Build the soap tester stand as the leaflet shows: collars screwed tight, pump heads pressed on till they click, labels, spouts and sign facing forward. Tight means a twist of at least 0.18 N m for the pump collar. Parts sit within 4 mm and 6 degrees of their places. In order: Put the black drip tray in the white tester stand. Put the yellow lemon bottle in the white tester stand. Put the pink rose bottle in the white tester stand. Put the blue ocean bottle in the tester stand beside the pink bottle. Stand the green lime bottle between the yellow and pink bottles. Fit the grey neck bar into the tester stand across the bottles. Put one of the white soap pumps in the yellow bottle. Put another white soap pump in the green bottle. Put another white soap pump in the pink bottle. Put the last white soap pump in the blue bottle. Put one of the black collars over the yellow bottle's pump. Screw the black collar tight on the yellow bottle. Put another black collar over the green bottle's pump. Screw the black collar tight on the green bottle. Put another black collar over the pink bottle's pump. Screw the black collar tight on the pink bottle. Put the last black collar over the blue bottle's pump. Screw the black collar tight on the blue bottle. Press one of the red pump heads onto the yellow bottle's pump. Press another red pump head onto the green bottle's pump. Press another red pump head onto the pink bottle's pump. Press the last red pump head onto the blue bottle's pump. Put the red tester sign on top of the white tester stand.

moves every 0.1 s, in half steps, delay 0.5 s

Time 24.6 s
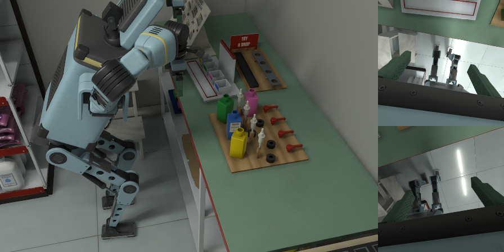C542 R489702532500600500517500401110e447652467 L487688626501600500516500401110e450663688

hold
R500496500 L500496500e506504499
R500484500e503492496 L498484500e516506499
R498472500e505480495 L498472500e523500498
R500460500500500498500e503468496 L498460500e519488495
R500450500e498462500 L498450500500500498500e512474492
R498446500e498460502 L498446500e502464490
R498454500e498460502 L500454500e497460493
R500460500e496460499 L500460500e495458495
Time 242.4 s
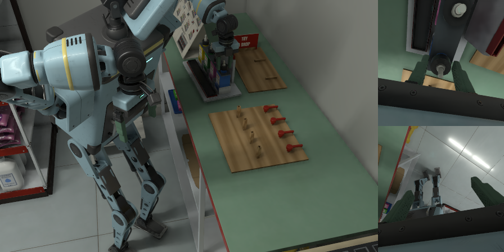C542 R466667436500600499445500417110e390616420 L540737614500600500592500539045e485655662

L500500500500500500460
L500500500500500500462
hold
L500500500500524500500e499508502
L500502500500568500500
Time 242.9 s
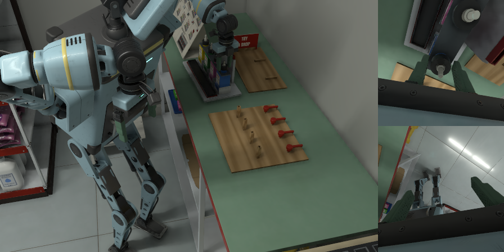C542 R466667436500600499445500417110e390616420 L540737614500600500588500548045e485655662

L501502498499600502500
L501502498499608502500e502504501
L500502500499608502500
L500502500499608502500
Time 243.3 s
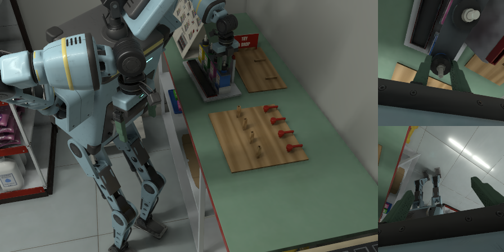C542 R466667436500600499445500417110e390616420 L540737614500600500588500548035e485654662

L500502500499608502500e501504503
L500502500499610502500
L498502499499610502500
L498502499499608502500e503506499
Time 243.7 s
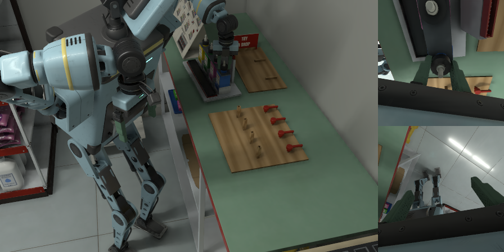C542 R466667436500600499445500417110e390616420 L540737614500600500599500485035e486656662

L498502499499608502500
L498502499499608502500
L498502499499610502500e504504500
L498502499501610503500
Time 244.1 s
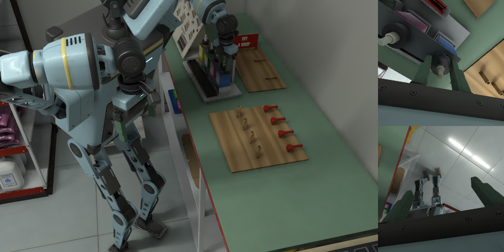C542 R466667436500600499445500417110e390616420 L540737613501600500555500417035e485656662

L498502499499608502500
L498502499499608502500e500506500
L498502499499608502500
L498502499499608502500
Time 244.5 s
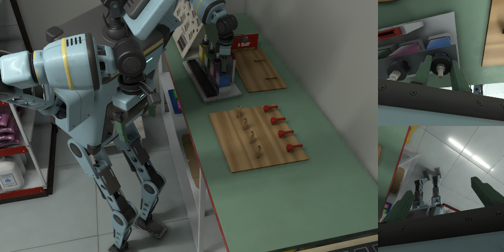C542 R466667436500600499445500417110e390616420 L540737613501600500477500403035e485656662

L498502499499608502500e502502501
L498502499499610502500
L497502501499610502500
L497502501499608502500e500504500
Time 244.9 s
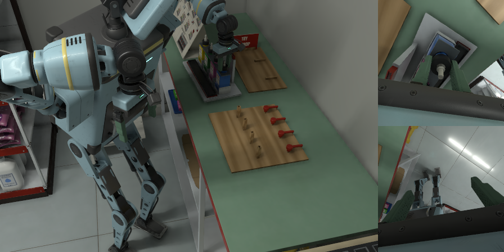C542 R466668436500600499445500417110e390616420 L540737613501600500413501451035e485657662

L499502502499608502500
L499502502501610503500
L499502502501610503500e504504502
L499502502499608502500
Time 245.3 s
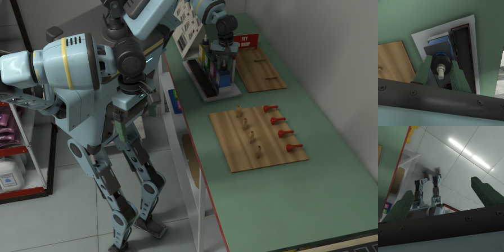C542 R466667436500600499445500417110e390616420 L540737613501600500405501531035e485657662

L499502502499608502500
L500502500499610502500e502504501
L500502500500584500500
L500502500500540500500
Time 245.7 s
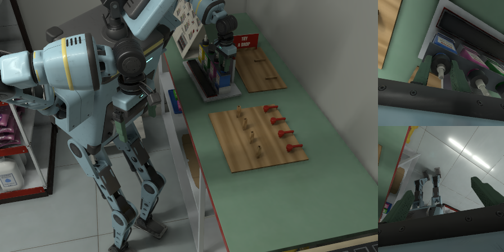C542 R466667436500600499445500417110e390616420 L540737613501600500459501591035e485657662

hold
hold
L500502500500500500510
hold
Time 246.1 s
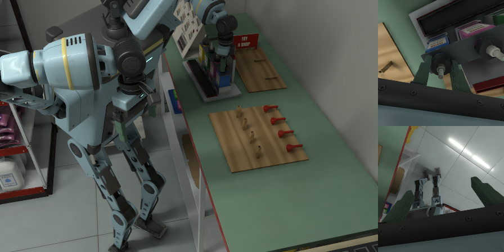C542 R466667436500600499445500417110e390616420 L540737613500600500540500592035e485657662

hold
hold
L500498500500490500500
L502498501500452500500
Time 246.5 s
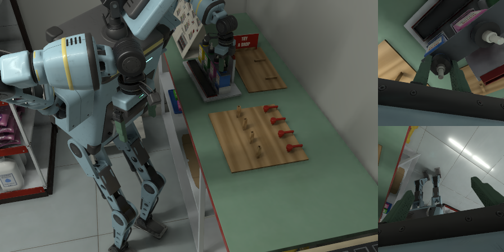C542 R466667436500600499445500417110e390616420 L540737613500600500555500583035e485657662

L503500499500414500500e503502499
L501500498502396501500
L500500500502392501500e502502501
L500500500501390498500
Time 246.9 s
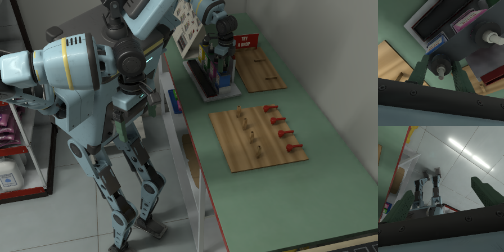C542 R466667436500600499445500417110e390616420 L540738613500600500556500583045e485657662

L500500500501390498500
L500500500500392500500e500502500
L500500500500392500500
L500500500502392501500
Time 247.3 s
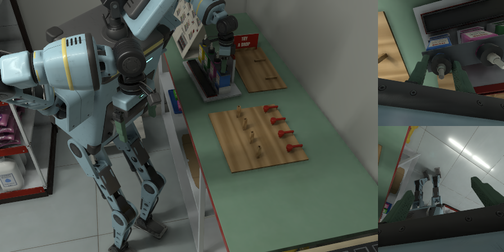C542 R466667436500600499445500417110e390616420 L540737613500600500504500600045e486657662

L500500500502390501500e503500499
L500500500501390498500
L500500500501392498500e497502501
L500500500500392500500
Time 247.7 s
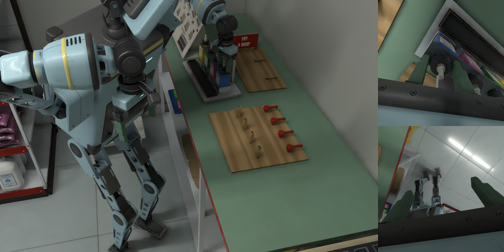C542 R466667436500600499445500417110e390616420 L540737613500600500429500570045e485657662

L500500500500392500500
L500500500502392501500e503500499
L500500500500392500500
L500500500500390500500
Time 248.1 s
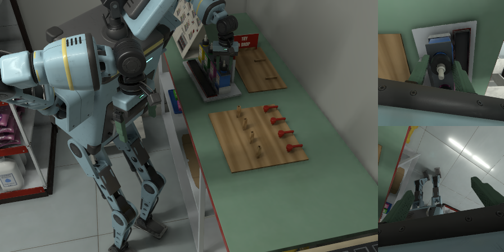C542 R466668436500600499445500417110e390616420 L540737613500600500400500495045e485657662

L500500500500390500500e503502499
L500500500502392501500
L500500500503392499500e500502500
L500500500501392498500
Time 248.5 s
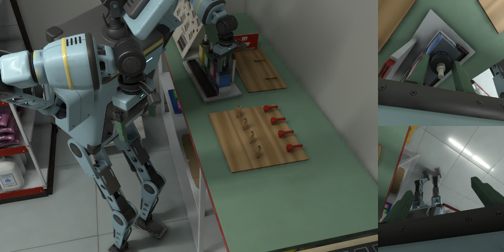C542 R466667436500600499445500417110e390616420 L540737613500600500436500423045e486656662

L500500500501392498500
L500500500500392500500e502500501
L500500500500390500500
L500500500500390500500
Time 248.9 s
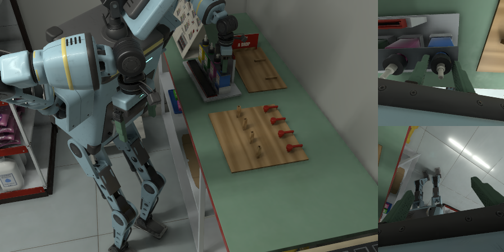C542 R466667436500600499445500417110e390616420 L540737613500600500513500401045e486656662

L500502500500392500500e500502500
L500500500503392499500
L500500500503400499500
L500500500500438500500
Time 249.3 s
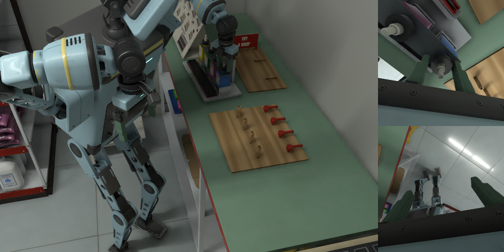C542 R466667436500600499445500417110e390616420 L540737613500600500582500442045e486656662

L500500500500478500500
L500500500500496500500
hold
L500500500500500500460
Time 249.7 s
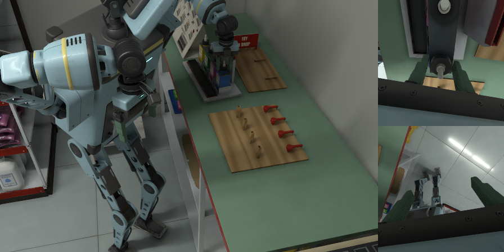C542 R466667436500600499445500417110e390616420 L540737613500600500598500521045e486656662

L500500500500500500460
L500500500500500500462
hold
L500500500500508500500e497508501
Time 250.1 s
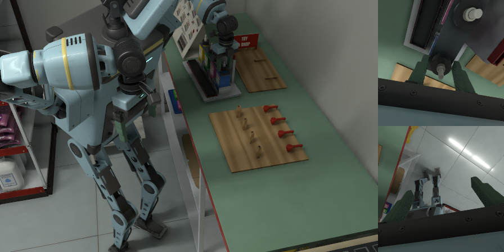C542 R466667436500600499445500417110e390616420 L540737613500600500588500548045e486655662

L500500500500546500500e497508501
L500500500500588500500
L501500498498606499500
L501500498497608501500e502504501
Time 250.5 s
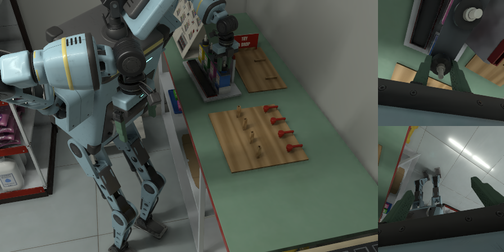C542 R466667436500600499445500417110e390616420 L540737613500600500588500548035e486655662

L501500498499608502500
L500500500499608502500
L500502500497610501500e497504501
L500500500497610501500
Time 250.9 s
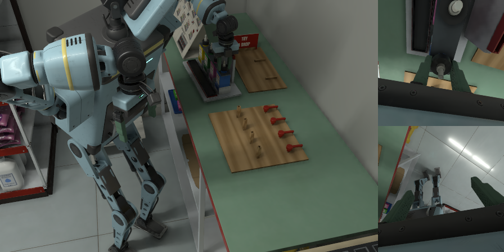C542 R466667436500600499445500417110e390616420 L540738613500600501599500515035e486656662

L501500498499608502500
L499500497499608502500e502504501
L498502499499610502500
L498502499497610501500
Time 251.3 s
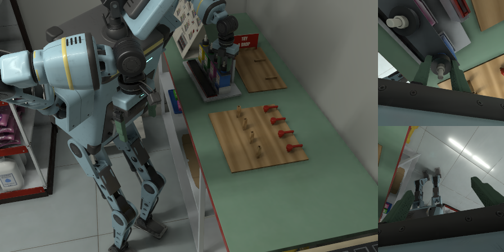C542 R466667436500600499445500417110e390616420 L540738613500600501579500438035e486656662

L500500500497608501500e499504502
L501500498499608502500
L501500498499608502500
L498500499497608501500e498502499
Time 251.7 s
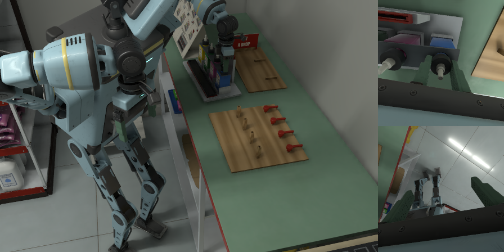C542 R466667436500600499445500417110e390616420 L540738613500600500508500400035e486656662

L498502499497610501500
L498502499500610500500
L498500499499608502500e499504502
L498500499499608502500
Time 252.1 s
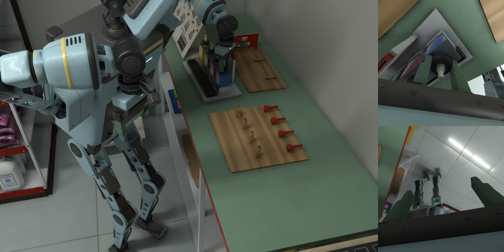C542 R466667436500600499445500417110e390616420 L540738613500600500432500427035e486657662

L498502499499608502500
L500502500499610502500e502502501
L499500502499610502500
L499500502499608502500
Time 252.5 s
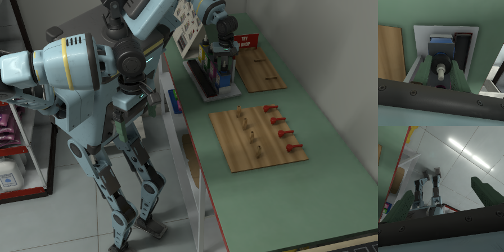C542 R466667436500600499445500417110e390616420 L540738613501600500400501501035e486656662

L499502502499608502500e499504502
L500502500499610502500
L500500500499608502500
L500500500500600500500e500502500
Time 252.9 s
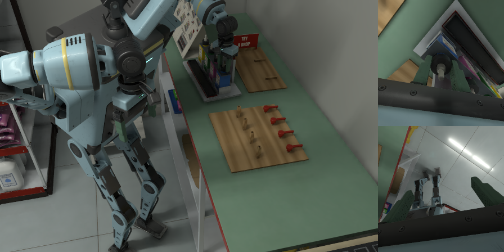C542 R466667436500600499445500417110e390616420 L540738613500600500433500575035e486657662

L500500500500562500500
L500500500500522500500
hold
hold
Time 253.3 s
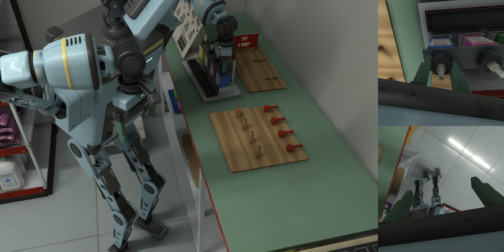C542 R466667436500600499445500417110e390616420 L540738613500600500510500600035e486657662

L500500500500500500510
hold
hold
hold
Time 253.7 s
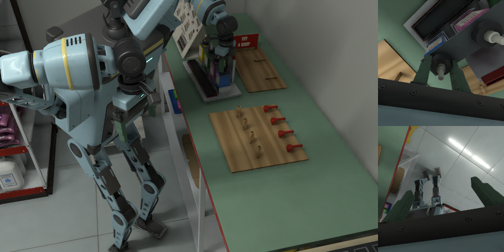C542 R466667436500600499445500417110e390616420 L540738613500600500555500584035e486658662

L500500500500492500500
L500500500500456500500
L500498500500416500500
L500498500500400500500e497502501
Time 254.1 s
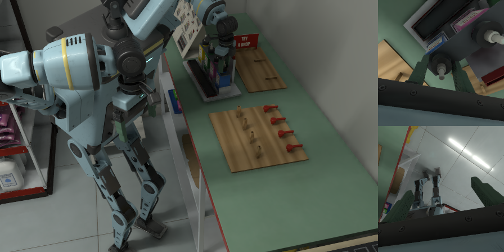C542 R466667436500600499445500417110e390616420 L540738613500600500555500583045e486657662

L500500500500396500500
L500500500502396501500
L500500500503396499500e502502501
L501500498501394498500
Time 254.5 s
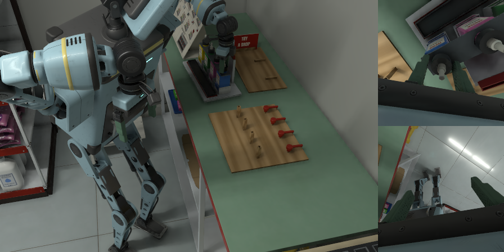C542 R466667436500600499445500417110e390616420 L540738613500600500534500594045e486657662

L500500500500396500500
L499500502502396501500e500500500
L502500501503396499500
L501500498501396498500
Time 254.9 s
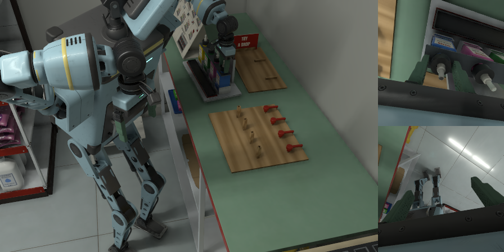C542 R466667436500600499445500417110e390616420 L540738613499600500457500590045e486657662

L500500500500396500500e500502500
L500500500500394500500
L500500500500394500500
L500500500500396500500e500500500
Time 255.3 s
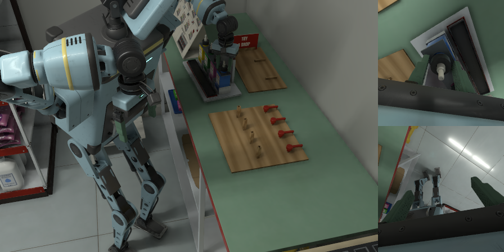C542 R466668436500600499445500417110e390616420 L540738613500600500405500533045e486657662

L500500500502396501500
L500500500502396501500e500502500
L500500500501402498500
L500500500501440498500
